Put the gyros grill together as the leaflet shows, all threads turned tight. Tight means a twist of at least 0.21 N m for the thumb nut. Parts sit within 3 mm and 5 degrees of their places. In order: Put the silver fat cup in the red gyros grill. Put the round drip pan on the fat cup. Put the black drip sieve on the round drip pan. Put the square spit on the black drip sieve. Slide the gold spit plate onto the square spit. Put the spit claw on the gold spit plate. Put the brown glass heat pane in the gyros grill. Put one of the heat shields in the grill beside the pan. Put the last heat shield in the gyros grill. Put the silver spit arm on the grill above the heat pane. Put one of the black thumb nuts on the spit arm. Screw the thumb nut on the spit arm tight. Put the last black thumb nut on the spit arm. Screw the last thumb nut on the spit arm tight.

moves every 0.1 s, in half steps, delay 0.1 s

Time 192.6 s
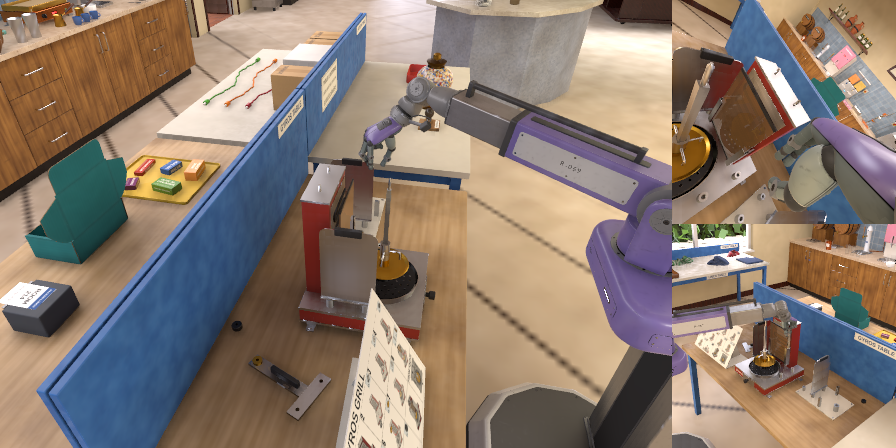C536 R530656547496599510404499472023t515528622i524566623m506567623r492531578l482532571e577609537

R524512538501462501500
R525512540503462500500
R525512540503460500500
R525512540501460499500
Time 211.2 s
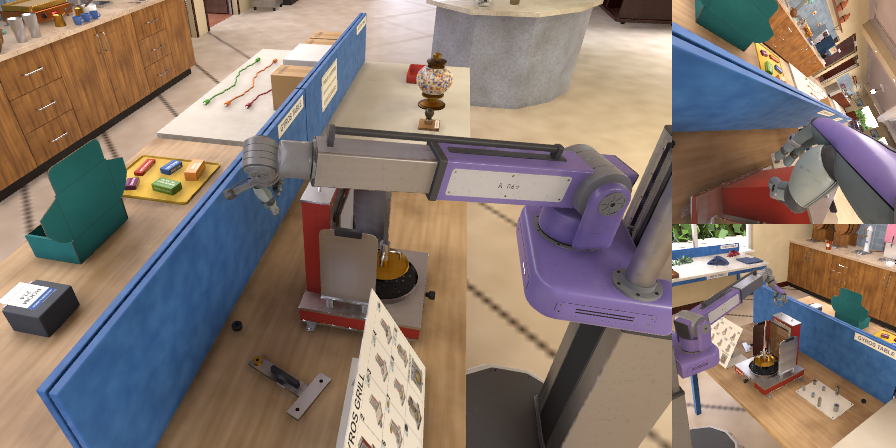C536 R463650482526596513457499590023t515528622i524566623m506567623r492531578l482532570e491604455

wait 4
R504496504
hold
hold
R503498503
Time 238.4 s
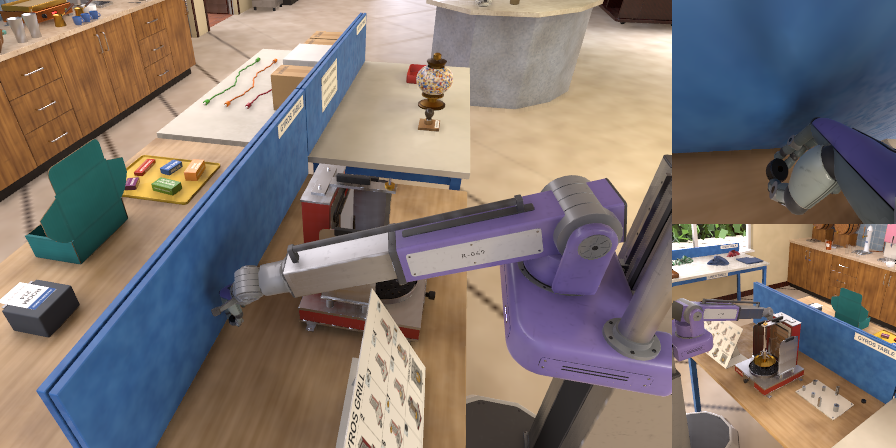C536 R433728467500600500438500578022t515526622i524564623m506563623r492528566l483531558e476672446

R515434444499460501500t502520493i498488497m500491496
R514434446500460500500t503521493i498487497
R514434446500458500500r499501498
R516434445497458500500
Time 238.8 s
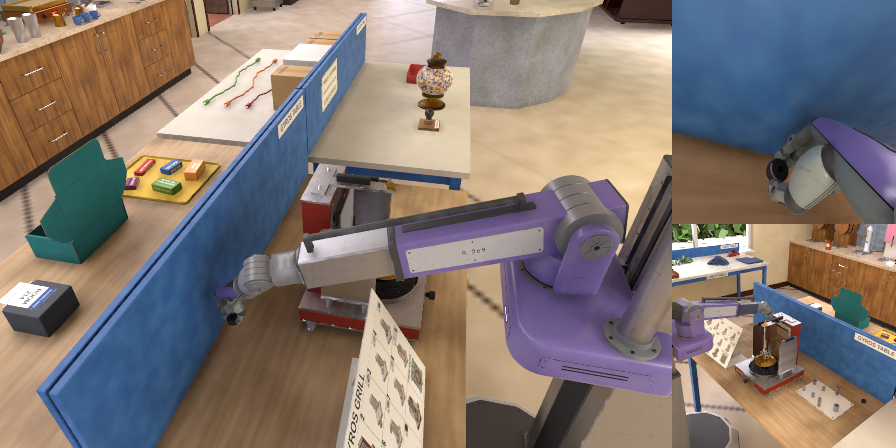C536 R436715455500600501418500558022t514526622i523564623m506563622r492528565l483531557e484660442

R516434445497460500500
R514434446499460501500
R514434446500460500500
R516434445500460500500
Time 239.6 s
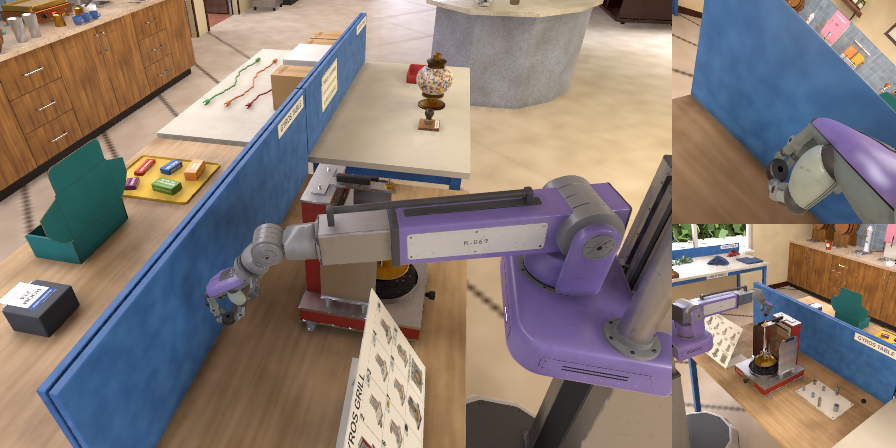C536 R441690433500600500400500505022t515526622i523564623m506563622r492529564l483531557e494638435

R514436446500460500500
R514434446499460499500
R514434446499460499500
R514434446499460499500
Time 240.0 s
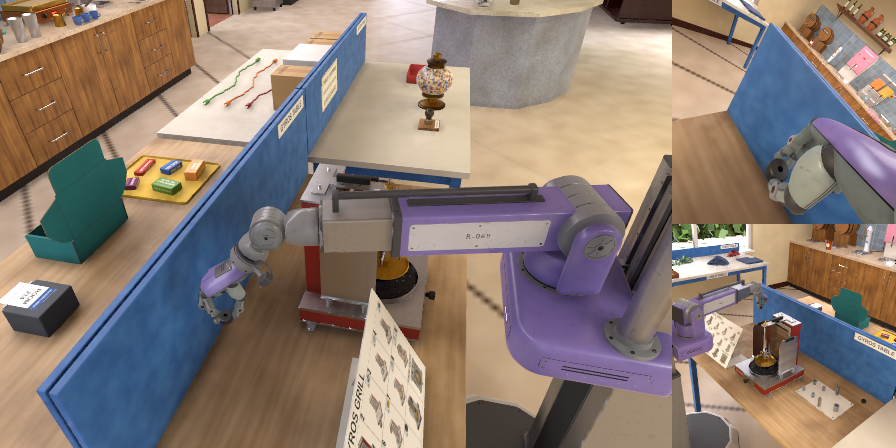C536 R444677421500600500403500477022t515526622i523564623m506563622r492529564l483531557e495628433

R514436446499460499500
R514434446499458499500
R514434446497458500500
R516434445497460500500t502521493m500491497
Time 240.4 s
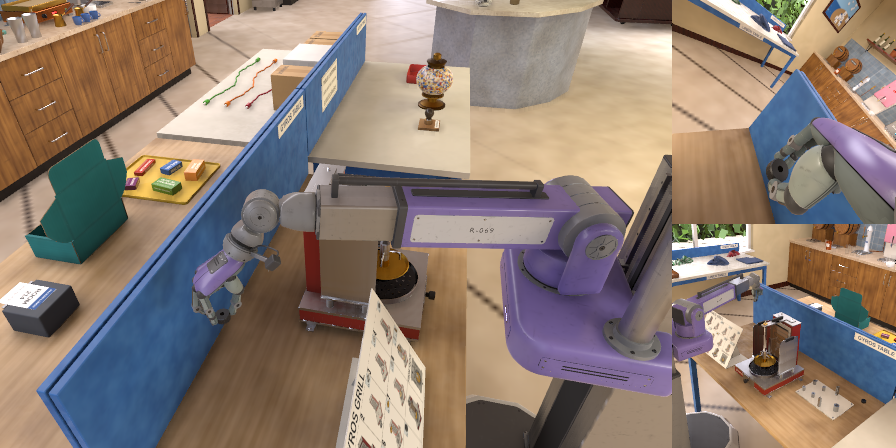C536 R446664410500600501413500451022t515526622i523564623m506563622r492529564l483531557e494617429

R516434445499460499500
R514434446500460500500
R514436446500460500500
R514436446499460499500
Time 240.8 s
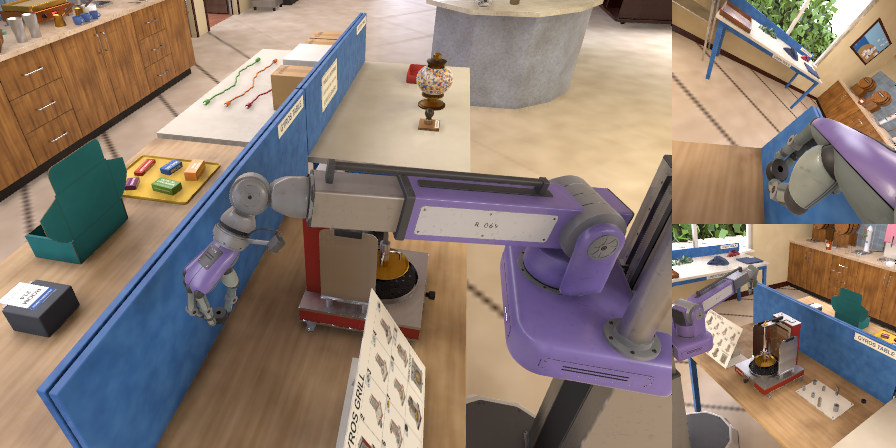C536 R449651399500600500430500429022t514526622i523564623m506563623r492529564l483531557e491606425

R514438449499462499500
R512446458499466499500
R509458469499476499500
R506474483499486499500
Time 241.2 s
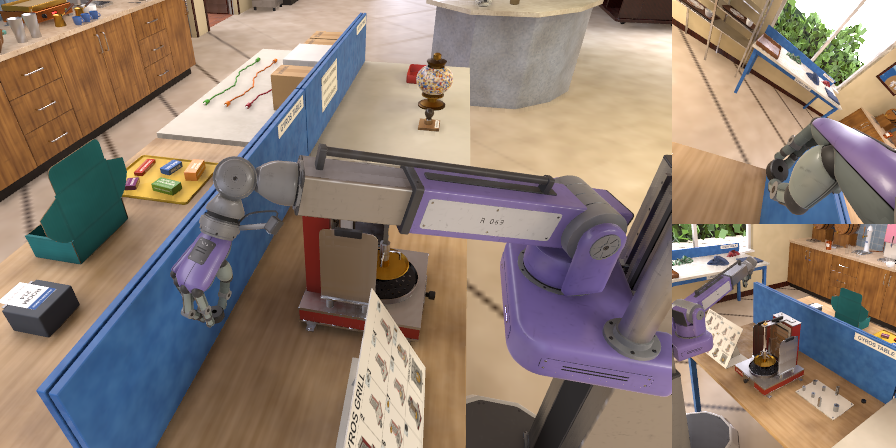C536 R451640389500600500450500413022t514526622i523564623m506563623r492529564l483531557e487596419

Rt501514496i499490498m500494498l501500500
R503496500500498500500
hold
Rt502515496i499491498
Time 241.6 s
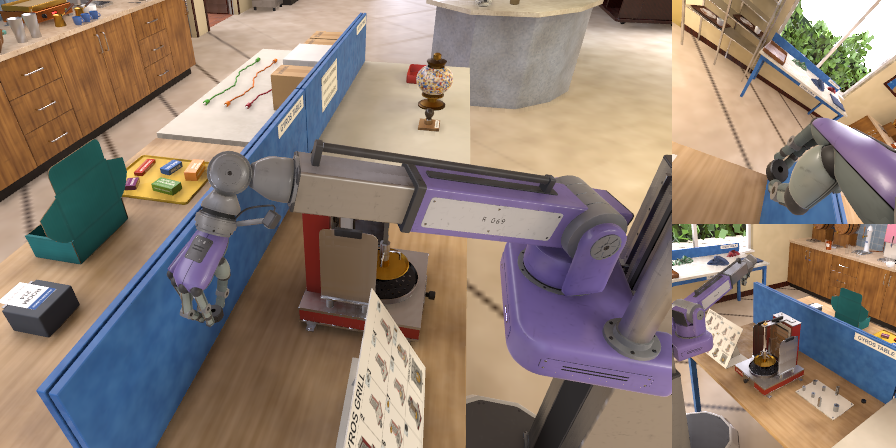C536 R451638387500600500454500411022t513526622i524563623m506563623r492529564l483531556e485593417

hold
B500496500
B499488500
B498479500
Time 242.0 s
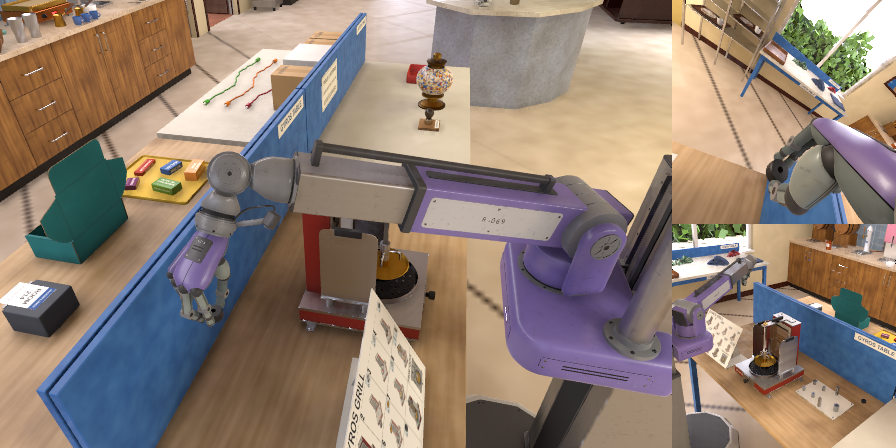C536 R451638388500600500454501411022t513526622i524563623m506563623r492529564l483531556e485593418

Rt504516495i498492498 B496470501
B496462501
B495455501
B495448500
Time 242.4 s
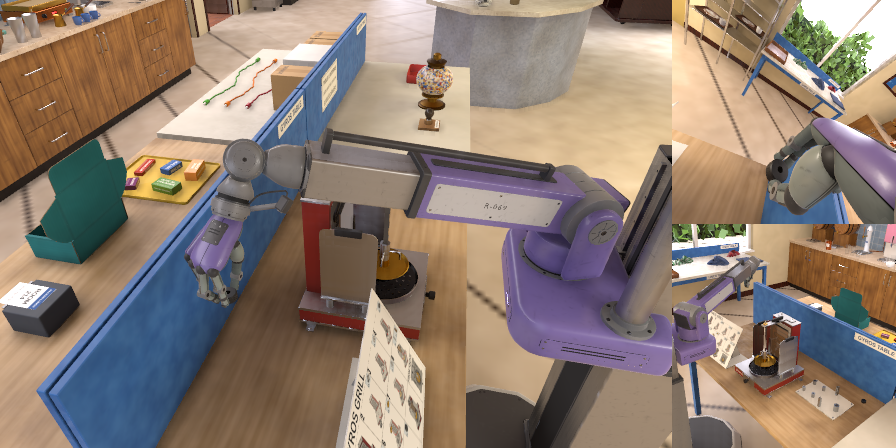C536 R456638400500600500454500411022t514525622i524563623m506563623r492529564l483531556e489593428

B494442501
B494435501
B493432501
B492428501
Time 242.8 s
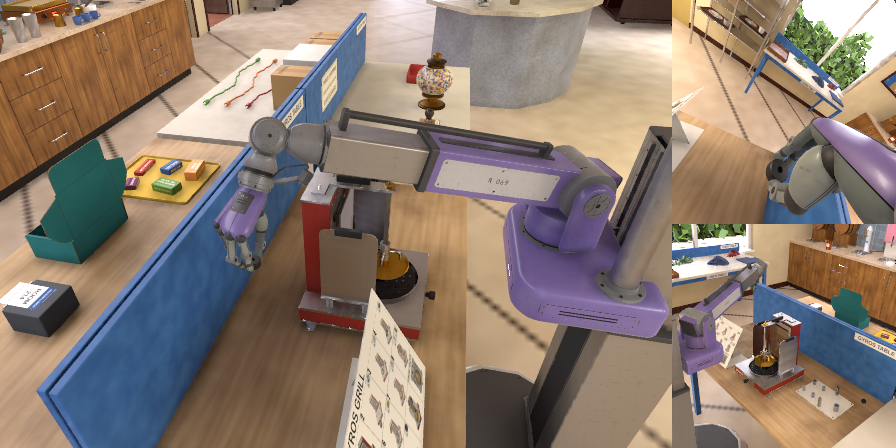C536 R463638423500600500454500411022t514525622i524563623m506563623r492529564l483531556e496593450

B492427501
B492425501
B493425501
B493426501
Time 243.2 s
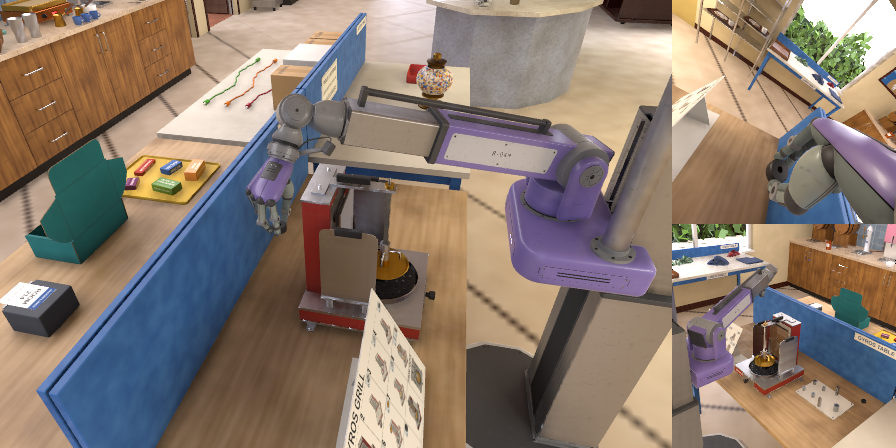C536 R473638451500600500454500411022t514525622i524563623m506563623r492529564l483531556e506593478

B493430501
B492433501
B493437501
B494441501
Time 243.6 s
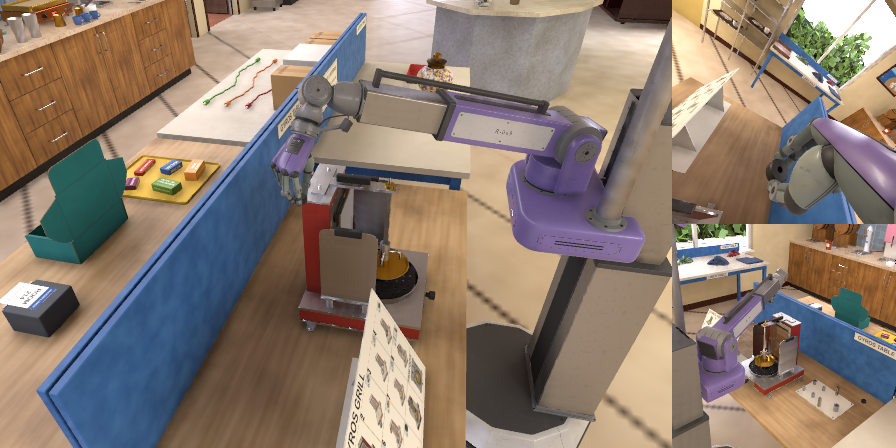C536 R482638478500600500454500411022t514525622i524563623m506563623r492529564l483531556e515593505

B495448501
B495455501
B496464500
B497471500
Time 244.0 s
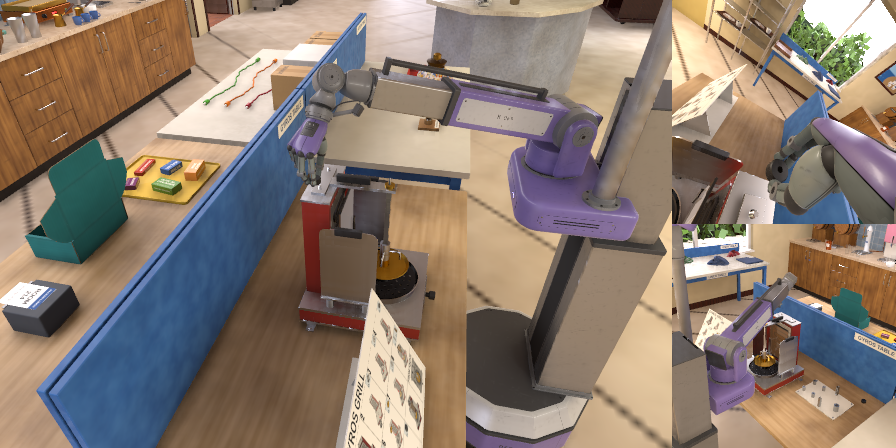C536 R489638497500600500455500411022t514525622i524563623m506563623r492529564l483531556e521593526

B498480500
B499489501
hold
hold
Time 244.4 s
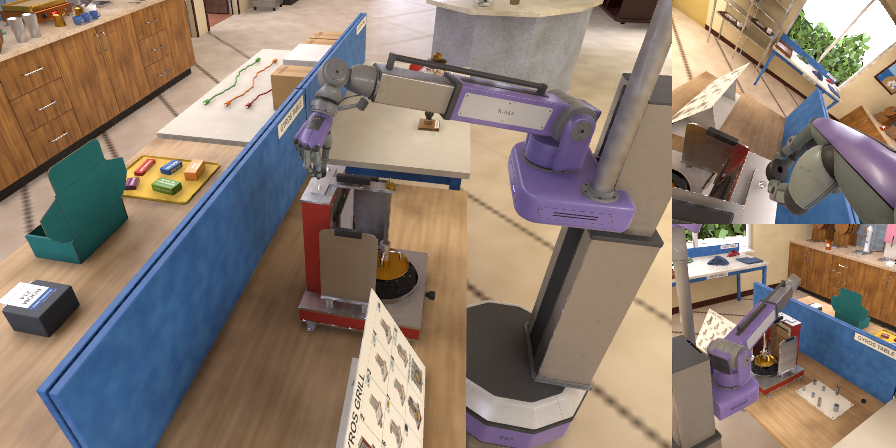C536 R491638504500600500455500411022t514525622i524563623m506563623r492529564l483531556e524593534

hold
hold
hold
R504504513500502500500
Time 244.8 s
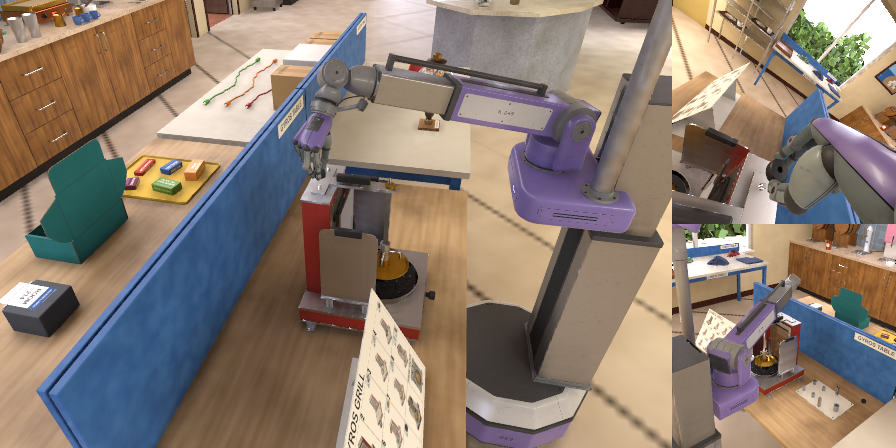C536 R491638504500600500455500411022t514525622i524563623m506563623r492529564l483531556e524593534

R506512523
R504520521
R503524511
R503518503
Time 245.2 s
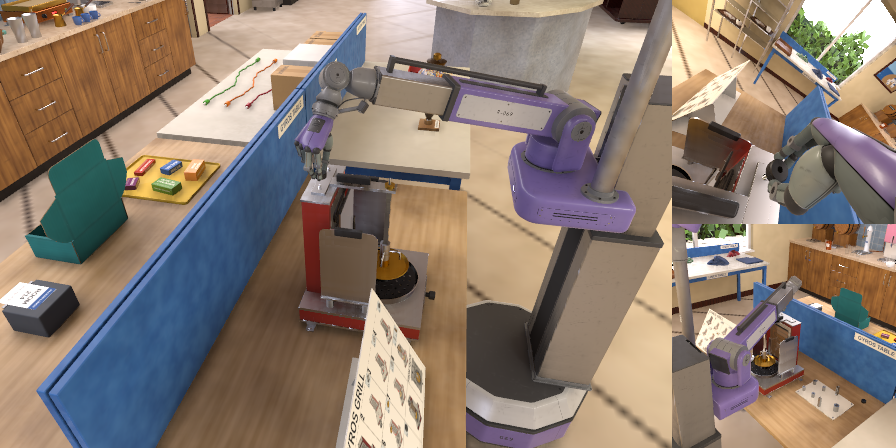C536 R491641507500600500454500411022t514525622i524563623m506563623r492529564l483531556e525595537

hold
hold
hold
R500502500
R497506500501500499500
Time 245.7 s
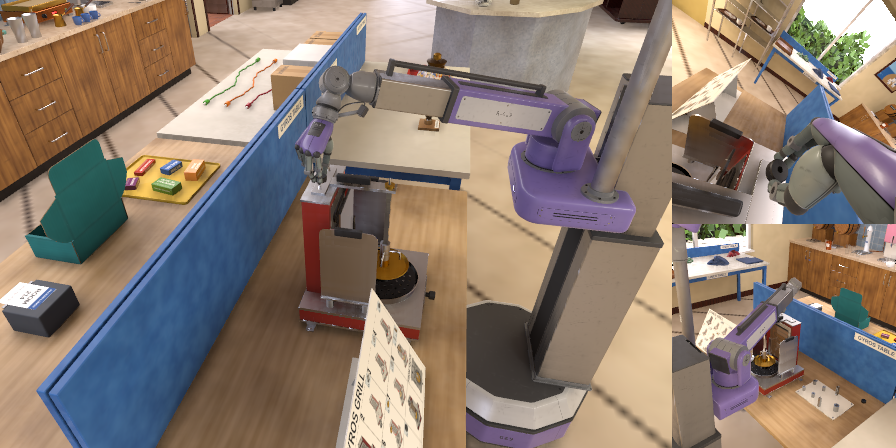C536 R491643507501600500454501411022t514525622i524563623m506563623r492529564l483531556e525598537

R497508500
R499508501503500500500
R501508501
R501508501
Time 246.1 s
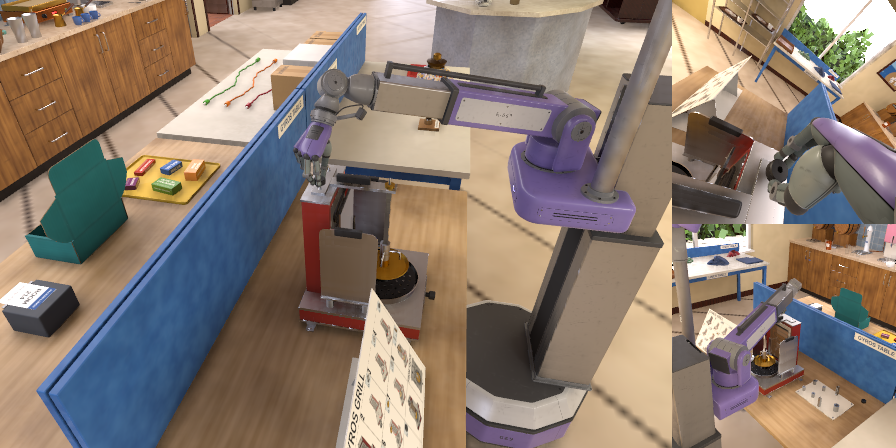C536 R490645506501600502454502411022t514525622i524563623m506563623r492529564l483531556e524599536

R501508501
R501508501
hold
R503504503t504518495
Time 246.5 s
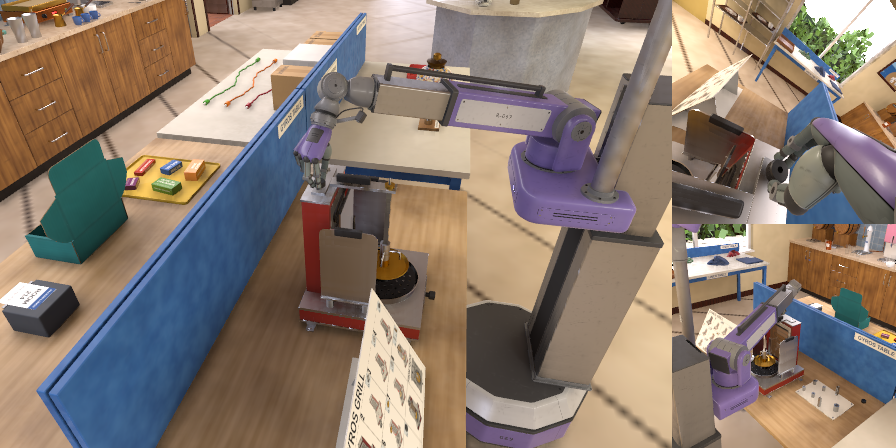C536 R490647506501600502454502411022t514525622i524563623m506562623r492529564l483531556e524600536

Rt504520494i499490498m500494497
Rt504522493i498489497m500493497
Rt504523492m500492496
R501502501500524500500m499492497
R501502501500566500500i498488497
R503502500501600501500
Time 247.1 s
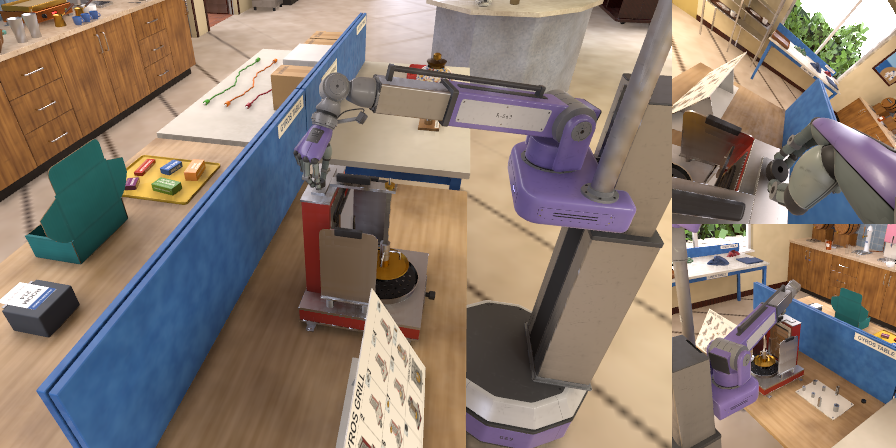C536 R490647507501600502445502417022t515526622i524563623m506562622r492529564l483531556e525601535

R503502500503610503500
R503502500503612503500
R503502500503614503500
R501502499501614504500
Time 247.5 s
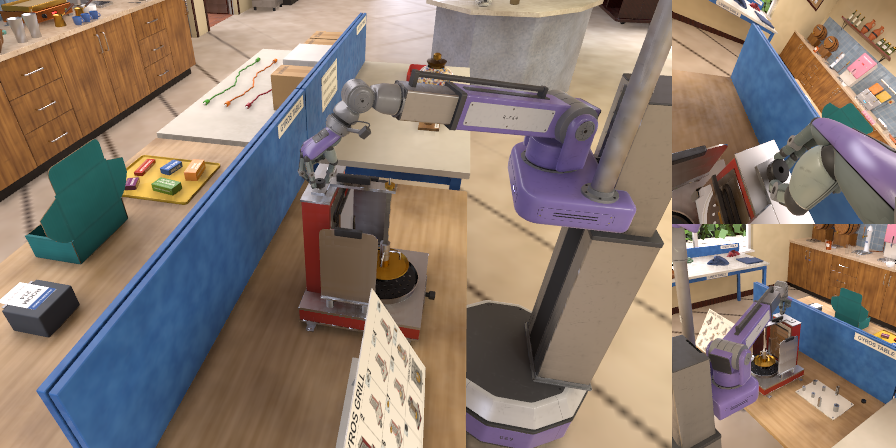C536 R490647507502600502403502476022t513526622i524563623m505563622r492529564l483531556e538601525

R501502499503616503500
R501502499503616503500
R500502497503614503500t507521493
R500502497503614503500
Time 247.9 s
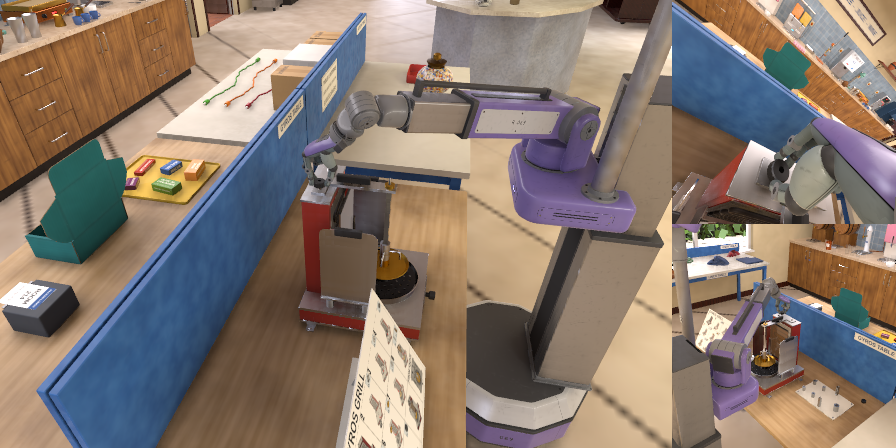C536 R490647507501600502414500551022t512526622i524563623m505563623r492529564l483531556e539601507

R500502497503614503500
R500502497503614500500
R499502496503614500500
R499502496503592500500
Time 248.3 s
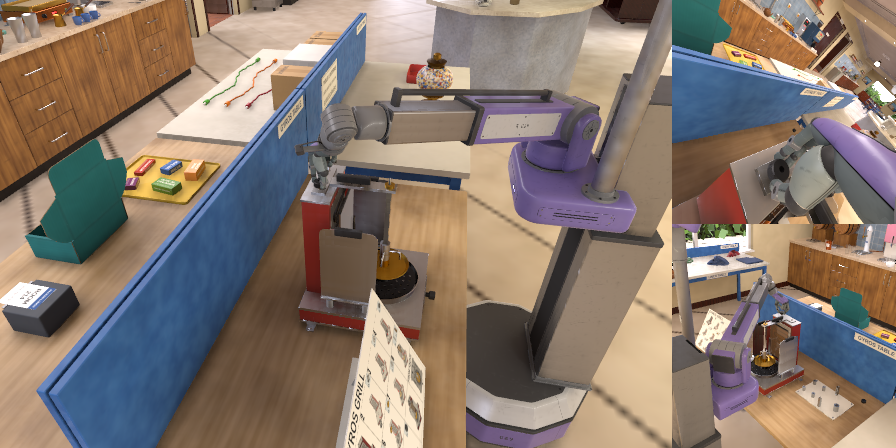C536 R491647507501600502475499597022t512527621i524564623m505564623r492529564l483531556e526601492

R497502497501550501500t508520494i498487497m500489496
R497502497500516500500
Rt508518494i498485496m500487495
hold
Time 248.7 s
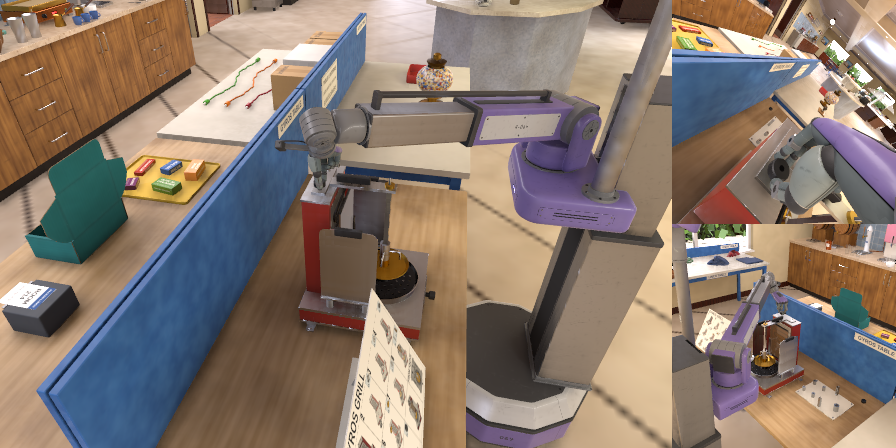C536 R491647507501600503506497600021t513528621i524565623m505565623r492529564l483531556e515601488

Rt506514496i498489498m500491497r500500499
R499502501497500500500t502505499i499496499m500497499
R501500504494498503500t500499500i499500500m500501500r499500500l499500500
R503500506494496503500i500501500r499500500l499500500
R503500503499486501500m500501500r499500500l501500500
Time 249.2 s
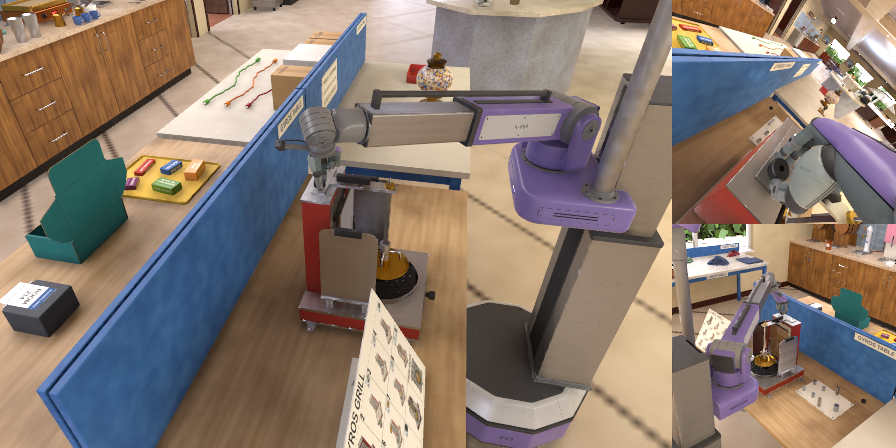C536 R491647507501600501506499600023t513527622i524566623m505565623r492529564l483531556e515601489

R500500503500450500500t500499500i500501500m500501500r501500500l501500500
R503500503500412500500t500498500i500503500m500503500
R504498504499388501500t501495500i500507499m500507499r500500503l500500502
R506496503499382501500t502495500i500506499m501506499r499501506l500500508
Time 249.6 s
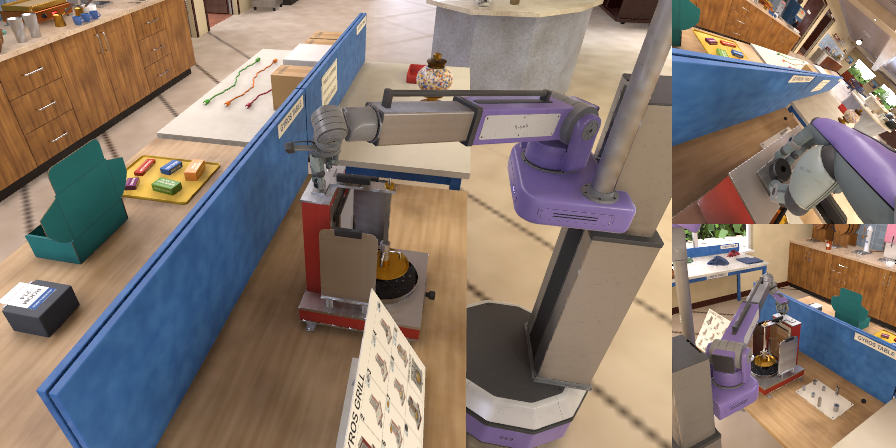C536 R491647507501600500475500597027t513525622i524567624m505567623r492529564l483531556e524601492

R503496503499382501500t502498500i500503499m501503499l500501510
R503496503500380503500t501501500m501500500l500500506
R501496501500380503500r500500505l500500506
R503498503499380501500i500499500r500500505l500500505
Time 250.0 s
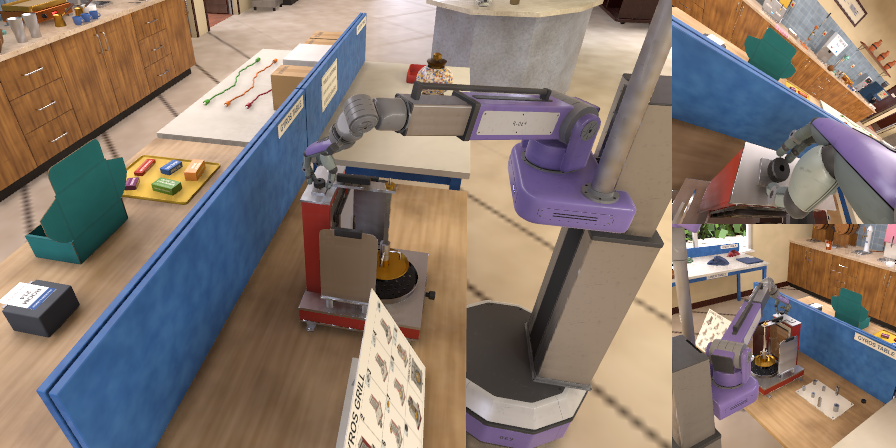C536 R491647507501600501413501548036t514522622i524573623m506573622r491530571l482531564e539601506

R503498503499382501500
R501496504496382501500r500501503
R500496503496382501500l501501502
R500496503497380500500r500501501
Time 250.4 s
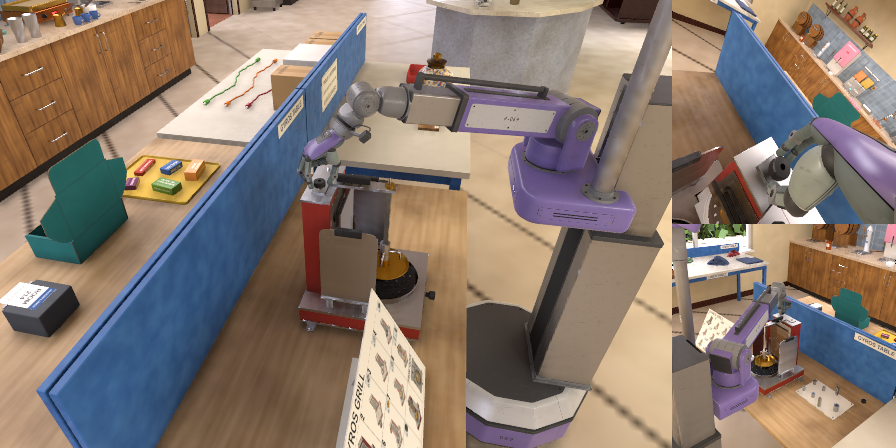C536 R491647507501600501405501470034t515523622i524572623m506572623r491530577l482531568e540602525

R501496501497380500500l500501502
R501496501497388500500
R500496503497426500500
R501498504497468500500
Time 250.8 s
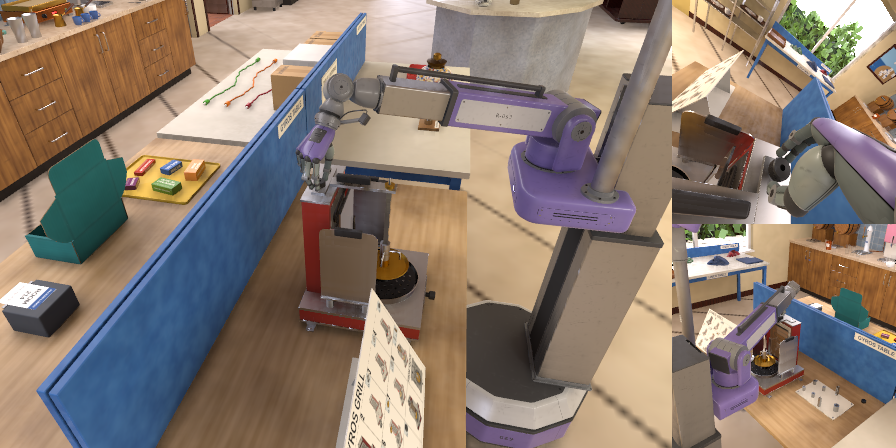C536 R491647507499600501455501411034t515523622i524572623m506572623r491531578l482532570e525601537

hold
hold
R501496501
Rt500503500i500499500m500497500
R503498500500502500500t500504500i500497500m500495500
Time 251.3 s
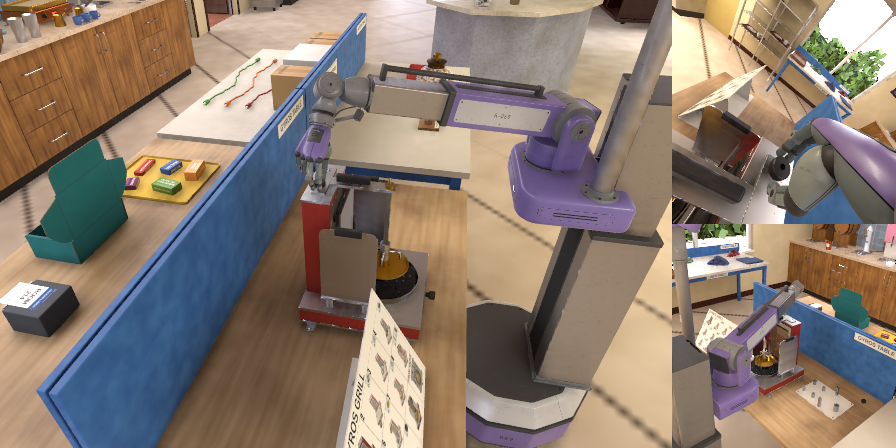C536 R491647507499600500468499405034t515523622i524572623m506572623r491531578l482532570e521601538

Rt500504500
R503498503500504500500t500504500i500497500m500495500
R503496503500506500500t500503500i500497500m500495500
R503496503500510500500t500504500m500499500
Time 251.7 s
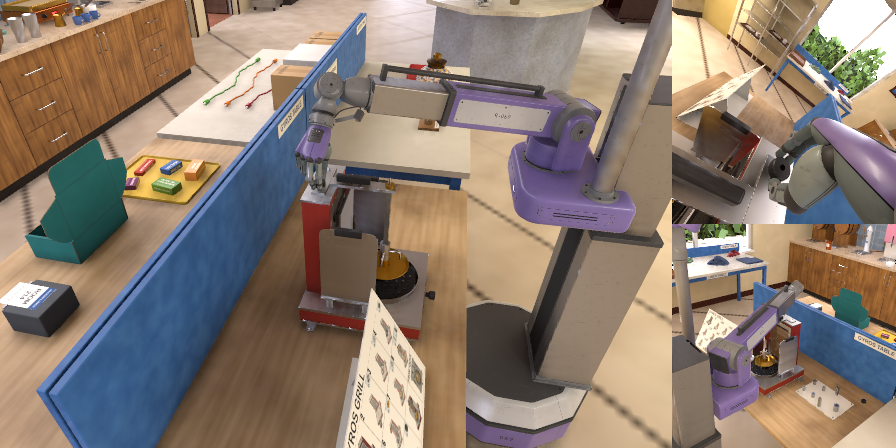C536 R491647507500600500467500406027t515527622i524569623m506568623r491531578l482532570e522601538

R501498501500532500500t500502499i499500500m500497499
R501498501500570500500t502511497i499497499m500493497r500499497l501500498
R504498501500600500500t502517494i499493498m499490496r500499496l502499496
R504498501500612500500t503519493i499491498m499490496r500499496
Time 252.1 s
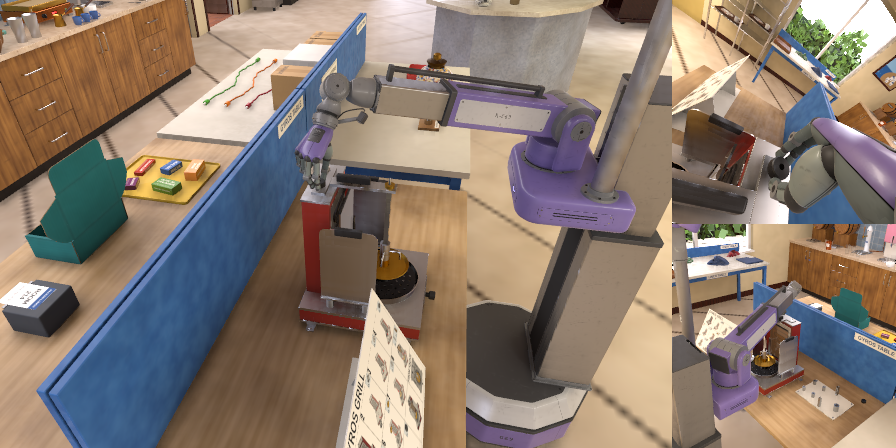C536 R491647507500600500446500416024t514528622i523569623m506567623r491531578l482532570e527601536

R504498501501614501500t503519493i499491498m499490496r500499496l502500496
R503496500501614501500i499490498m500490496r500499496l502500496
R503496500500612503500r500499496
R500496500500614503500r500499496l501499496
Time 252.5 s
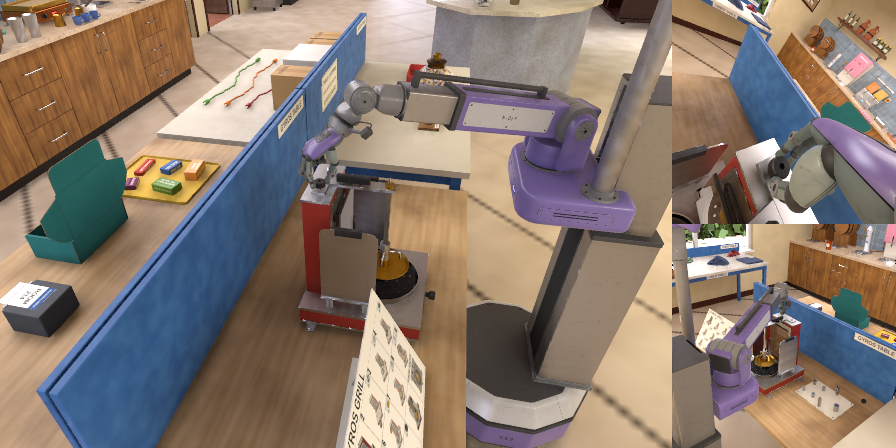C536 R491647507501600500403501477022t514530621i524568622m506565622r492530573l483531564e541602524

R500496500501614501500t504519493i498491498r500499496l500499496
R500496500503616500500
R500496500503616500500t505519493m500491497r500499496l500500498
R499496501503614500500r500499496l500501498
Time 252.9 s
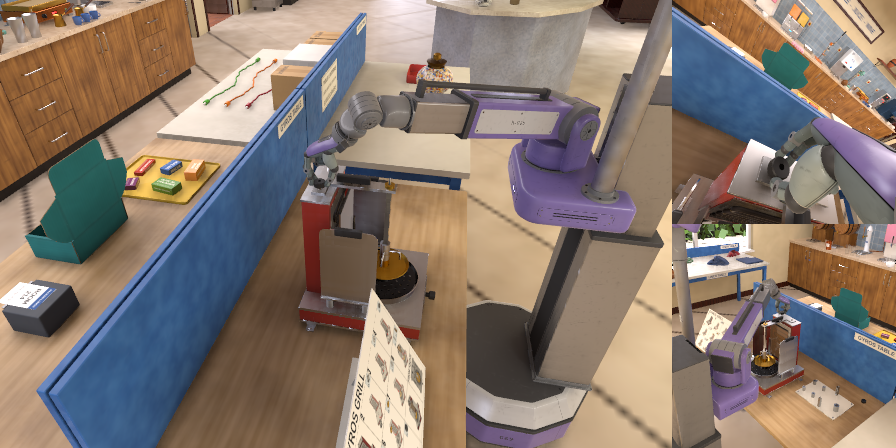C536 R491647507500600499415500552022t513529621i524567622m506565622r492529569l484530559e540602506

R499496501501614499500
R500496503501614499500
R500496503501592499500t505520493r500501497
R499496504501550499500
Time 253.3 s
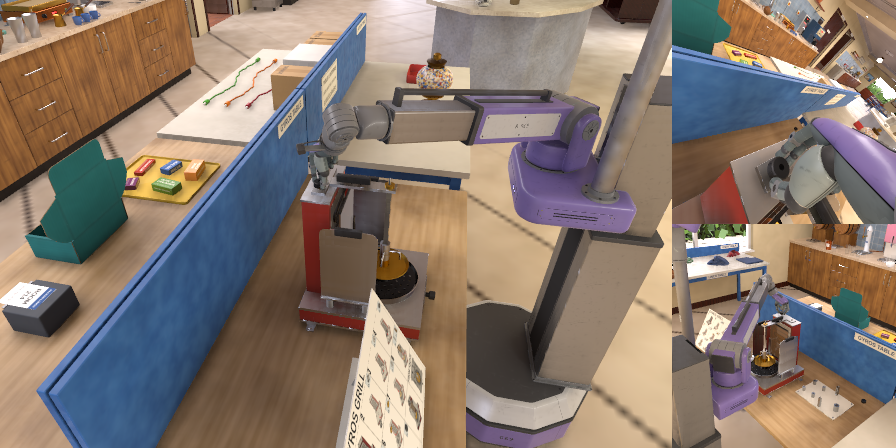C536 R491647507500600500475500597022t514529621i523567622m506565622r492528566l483531557e525601492

R499496504
hold
hold
Rt503510497i499496499m500495498
R500498503t501500500i500501500m501500500r500500501
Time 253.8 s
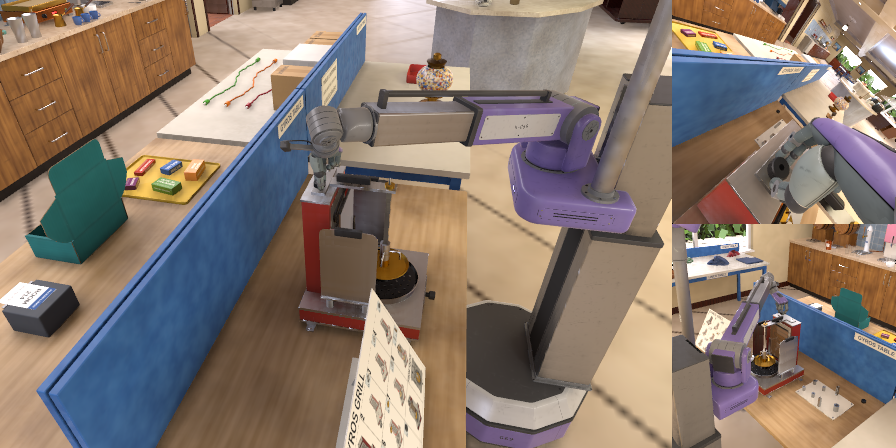C536 R491647507500600500497500600022t513529621i523567622m506565623r492528565l483531557e519601490

R500498503500496500500t500499500m500501500r500500501
R500498503500486500500i500501500m500501500r500500499
R500498503500452500500t501500500i500501500m500501500r500500499
R501498501500414500500t501500500i500502500m500501500
R504498501500390500500t501498499i500503500m500503499
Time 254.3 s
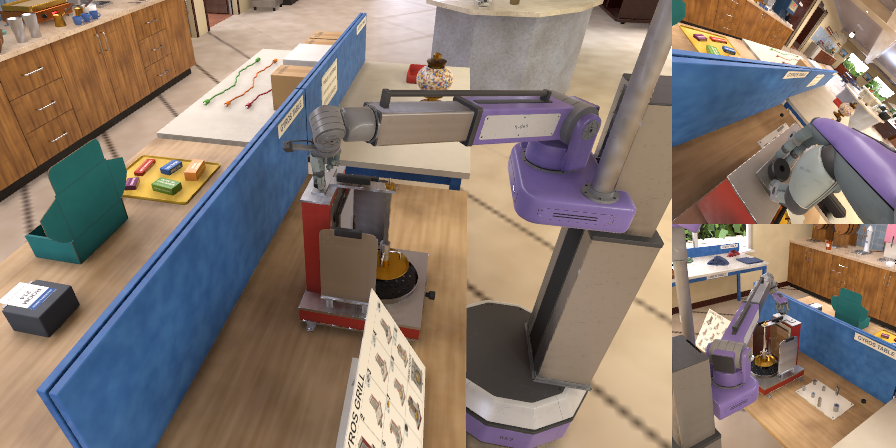C536 R491647507500600500484500599027t513526622i523568622m507567623r492528565l483531557e522601491

R504498501500384500500i500501500m500503500
R503498503499384501500i500499500m500502500
R503498503499384501500t500499500i500499500m500502500r499501504l500500506
R503498503499384501500t501499501i500501500m500502500r499501506l499500505
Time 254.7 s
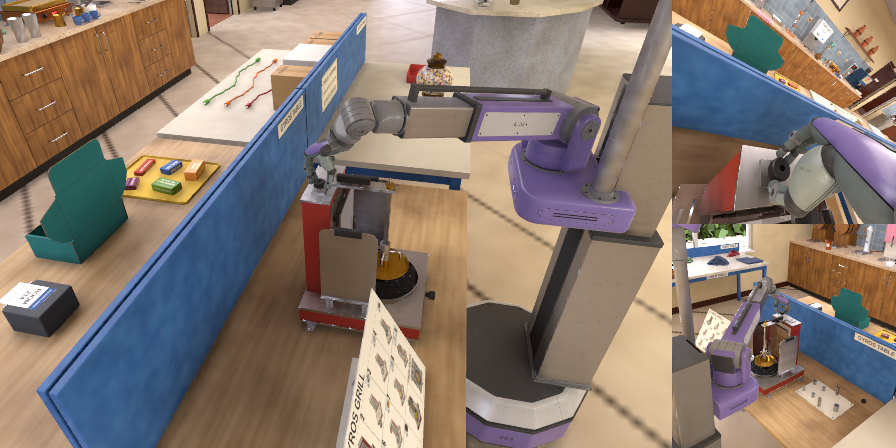C536 R491647507501600500420500561031t514524621i523570622m507570623r492528565l483531557e538601503

R503496503499386501500l499501509
R503496503499384501500r500501503l500500505
R503498503497384503500r500501503l500501504
R500498503496386501500i500501500r500501503
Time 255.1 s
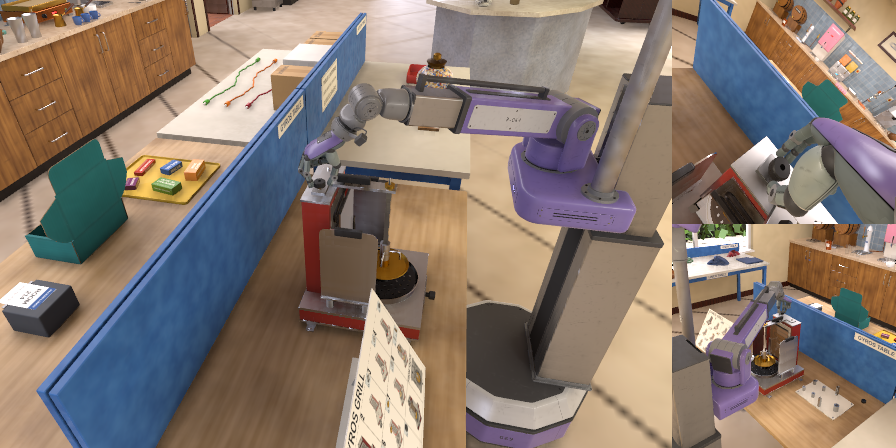C536 R491647507501600501401501486033t515523622i523571622m507571623r491530572l482531564e542602521

R500498503497384500500r500501503l500501502
R500496503497384500500r500501503l500501502
R501496501497392500500r500501503l500501502
R501496501497426500500l500500504
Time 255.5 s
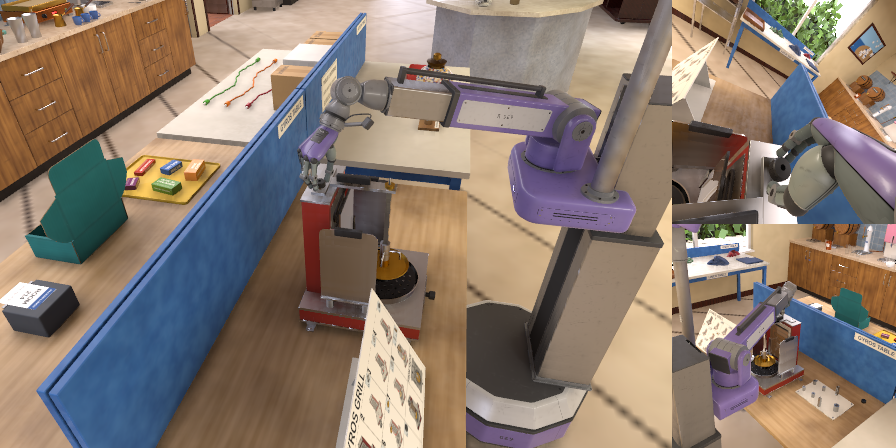C536 R491647507500600501439501420033t515523622i523572622m507572623r492531576l482532567e530601535

hold
hold
hold
hold
